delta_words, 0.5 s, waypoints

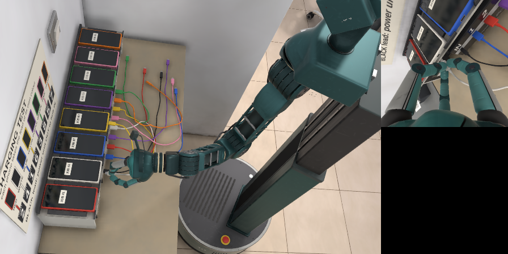R -60 1088 411, -74 67 -1, 67 74 3, 4, tips 0 -3 148, 12 7 152, -12 7 152. Base. Camera 1228, 15 87 47, 99 -17 0

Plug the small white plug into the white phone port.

R left 10 down 1 away 1 tipaway 0 close 4t500502499i484491491m516491491 B500500500
